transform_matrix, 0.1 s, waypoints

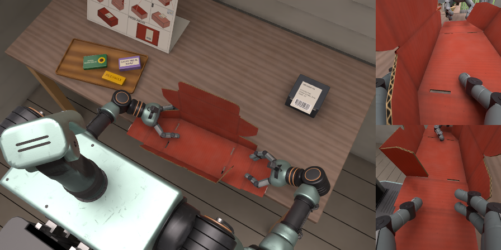R 419 -217 823, -5 82 -57, 98 16 15, 50, tips 0 -34 146, 12 33 147, -12 33 147. L 434 93 800, 25 -89 -37, -97 -21 -15, 65, tips 0 41 145, 12 -43 147, -12 -41 147. Base. Camera 15 -281 2030, 32 26 -91, 52 -85 -6
right matrix: -0.217 0.975 -0.050 0.419 0.550 0.164 0.819 -0.217 0.806 0.150 -0.572 0.823; gripper: 0.050; thumb: 0.000 -0.034 0.146; index: 0.012 0.033 0.147; middle: -0.012 0.033 0.147
left matrix: -0.052 -0.966 0.251 0.434 -0.394 -0.211 -0.894 0.093 0.917 -0.146 -0.370 0.800; gripper: 0.065; thumb: 0.000 0.041 0.145; index: 0.012 -0.043 0.147; middle: -0.012 -0.041 0.147
base: 0.000 0.000 0.000

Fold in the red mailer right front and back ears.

right matrix: -0.161 0.986 0.042 0.477 0.571 0.058 0.819 -0.216 0.805 0.155 -0.573 0.823; gripper: 0.049
left matrix: -0.084 -0.960 0.267 0.433 -0.425 -0.208 -0.881 0.094 0.901 -0.187 -0.390 0.788; thumb: 0.000 0.042 0.146; index: 0.012 -0.040 0.147; middle: -0.012 -0.040 0.147
